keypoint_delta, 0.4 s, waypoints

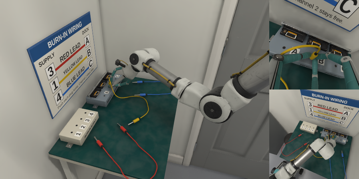R -127 615 853, -65 71 28, 42 2 91, 10, tips 0 -15 199, 7 8 198, -6 6 197. Base. Camera 669, 0 60 80, 100 0 0

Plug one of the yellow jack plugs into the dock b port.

R528466487491499480509500520t500493501i513503502m484505503 B500500500
